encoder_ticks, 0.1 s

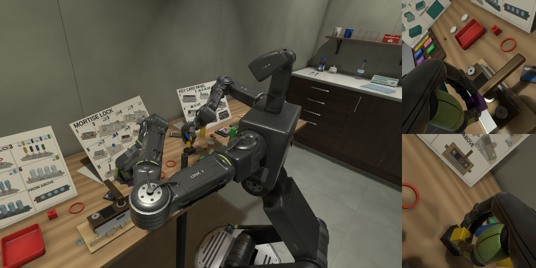R joints 97 19 -101 124 58 -99 102, 400 -45 103, -1 -21 -98, 100 -2 0, 17, tips 15 32 124, 23 63 125, 6 64 125, -10 42 56, -22 41 51. L joints 80 72 -70 129 59 -117 110, 391 372 163, 0 0 -100, -43 -90 0, 17, tips 15 -31 124, 23 -63 125, 6 -63 125, -10 -43 55, -22 -42 51. Torso joints 363. Base. Camera -96 777 703, 40 -77 -50, -87 -50 7
3152,2261,895,3453,2704,920,3210,17,15,32,124,23,63,125,6,64,125,-10,42,56,-22,41,51,2958,2863,1250,3516,2717,722,3302,17,15,-31,124,23,-63,125,6,-63,125,-10,-43,55,-22,-42,51,363,0,0,2048

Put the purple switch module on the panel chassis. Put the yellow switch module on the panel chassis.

3168,2227,888,3475,2734,908,3255,2,17,51,117,22,53,122,5,55,121,-11,42,56,-21,41,51,3145,2798,1033,3534,2791,738,3429,2,17,-53,116,22,-52,122,6,-53,121,-10,-44,55,-22,-42,51,363,0,0,2048
